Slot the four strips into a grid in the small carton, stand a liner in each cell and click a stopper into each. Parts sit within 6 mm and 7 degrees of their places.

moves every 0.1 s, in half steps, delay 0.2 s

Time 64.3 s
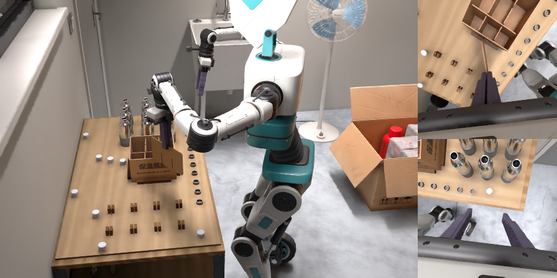C532 R495743756485599492499508600078e568686801 L459736622501600499562500579002e491684556

R547504550501534490500 L471500570502464500500
R549504550501534490500 L471498572502464500500
R549504550502534488500 L471498572500462502500
R547504550502534488500 L471498572500462502500
R545504549503534490500 L471498570500464502500
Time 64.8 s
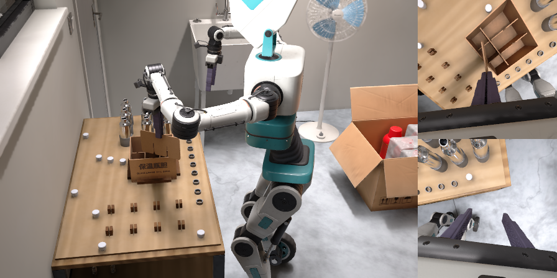C532 R507744768491600497529506596078e581687802 L452736640501600500534500594002e479683574

R544504545503530492500 L471498570500464502500e477488570
R535504536501524494500 L472500568502464502500e482486565
R523502523501516496500 L474500566502468502500
R512500513501508496500 L478500551500474500500
L486498534500482500500
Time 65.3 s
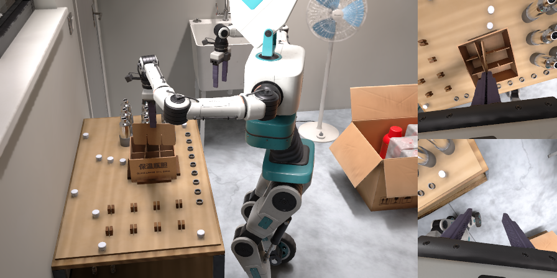C532 R518745780499600499555501584078e591687801 L444736661500600500497500600002e474681593

L492500517
L497500504502498502500
L500500500
hold
hold
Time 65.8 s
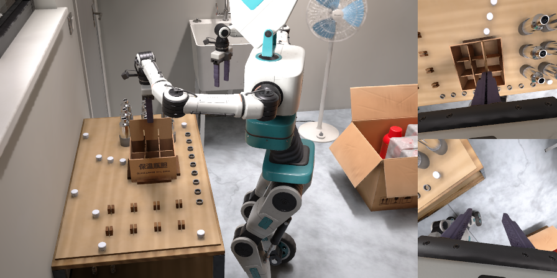C532 R519745781500600500556500583078e590687801 L442736665500600500488500599002e473681598

L500512500
L500524500
L500534498
L500536500
L500542500
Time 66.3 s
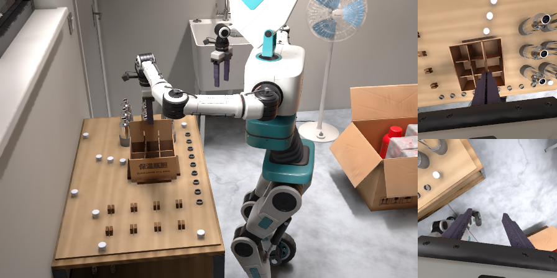C532 R519745781500600500556500583078e590687801 L442739665500600500488500599002e473683598

L500550500
L502550500
L500546500
L500540500
L500540500
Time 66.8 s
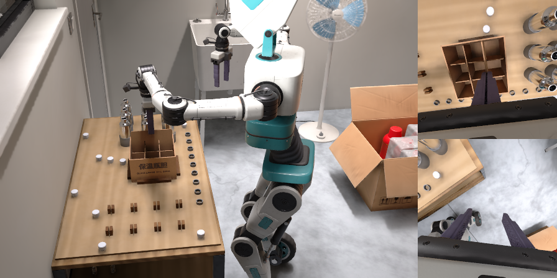C532 R519745781500600500556500583078e590687801 L442751665500600500488500599002e473690597

L500542500e500510500
L500544500e500514502
L500536500
L500530500
R500502500 L500518500
